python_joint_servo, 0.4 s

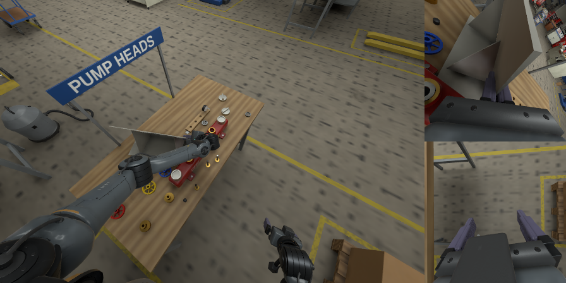R joints -29 18 -14 131 6 -72 17, 348 -219 1009, 48 0 -88, 0 -100 0, 94. L joints 43 21 -68 55 10 -99 -31, 583 367 984, 8 85 -52, 84 22 49, 7. Torso joints 628. Base. Head 25 60. Camera 221 28 1745, 46 21 -86, 42 -91 0
right.servo_j([-0.503, 0.318, -0.241, 2.284, 0.106, -1.251, 0.295])
right.gripper.move(0.094)
left.servo_j([0.749, 0.365, -1.185, 0.954, 0.167, -1.736, -0.538])
left.gripper.move(0.007)
torso.move(0.628)
base.move(0.000, 0.000, 0.000)
head.move(0.435, 1.039)

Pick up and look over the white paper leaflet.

left.servo_j([0.797, 0.241, -1.177, 0.772, 0.161, -1.742, -0.514])
left.gripper.move(0.000)
